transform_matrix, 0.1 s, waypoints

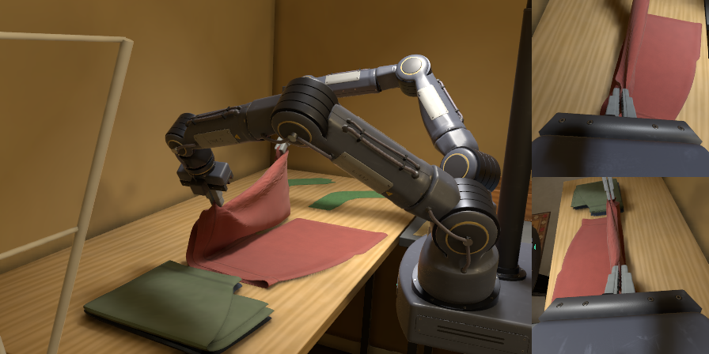R 569 -248 225, 12 71 -70, 98 -17 -1, 4. L 604 80 151, 0 -62 -79, -100 1 0, 4. Base. Camera 50 1183 507, 36 -91 -23, -93 -37 3
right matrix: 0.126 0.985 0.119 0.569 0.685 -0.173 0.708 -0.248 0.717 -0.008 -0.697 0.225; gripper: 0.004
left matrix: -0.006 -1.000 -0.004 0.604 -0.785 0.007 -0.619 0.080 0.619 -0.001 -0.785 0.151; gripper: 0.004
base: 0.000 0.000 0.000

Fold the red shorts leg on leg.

right matrix: 0.126 0.985 0.120 0.565 0.685 -0.174 0.707 -0.247 0.717 -0.007 -0.697 0.223; gripper: 0.000
left matrix: -0.015 -1.000 -0.010 0.601 -0.789 0.018 -0.614 0.081 0.615 -0.001 -0.789 0.149; gripper: 0.000
